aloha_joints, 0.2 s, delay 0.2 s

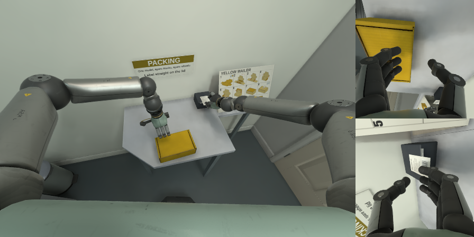R joints 77 39 -112 79 -9 -24 -75, 768 -205 937, 76 18 -62, -61 -12 -78, 18, tips 0 -18 145, 23 17 146, 0 18 147, -23 17 147. L joints 84 28 -103 95 -68 -6 -6, 525 94 934, 3 -10 -99, 95 31 0, 55, tips 0 37 145, 23 -36 147, 0 -36 147, -23 -36 147. Torso joints 845. Base. Head 1 53. Camera 131 1 1564, 60 1 -80, 2 -100 0
[1.472, 0.482, -1.798, 1.654, -1.194, -0.102, -0.104, 0.44, 0.000, 0.037, 0.145, 0.023, -0.036, 0.147, 0.000, -0.036, 0.147, -0.023, -0.036, 0.147, 1.342, 0.676, -1.955, 1.373, -0.150, -0.417, -1.305, 0.14, 0.000, -0.018, 0.145, 0.023, 0.017, 0.146, 0.000, 0.018, 0.147, -0.023, 0.017, 0.147, 0.845, 0.000, 0.000, 0.000, 0.021, 0.920]

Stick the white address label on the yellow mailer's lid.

[1.472, 0.483, -1.798, 1.653, -1.193, -0.102, -0.106, 0.44, 0.000, 0.037, 0.145, 0.023, -0.036, 0.147, 0.000, -0.036, 0.147, -0.023, -0.035, 0.147, 1.051, 0.565, -2.058, 1.098, 0.572, -0.386, -1.524, 0.14, 0.000, -0.018, 0.145, 0.023, 0.017, 0.146, 0.000, 0.017, 0.147, -0.023, 0.017, 0.147, 0.846, 0.000, 0.000, 0.000, 0.021, 0.920]
